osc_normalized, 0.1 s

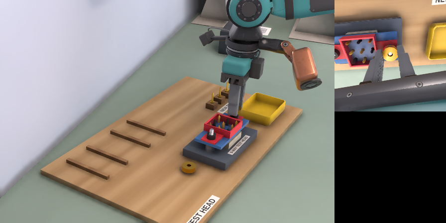R 579 265 86, 0 0 -100, 16 -99 0, 25. Camera 200 1178 575, 46 -76 -46, -84 -53 5

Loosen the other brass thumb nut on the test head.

[0.000, 0.000, 0.000, 0.000, 0.000, 0.000, 0.35]
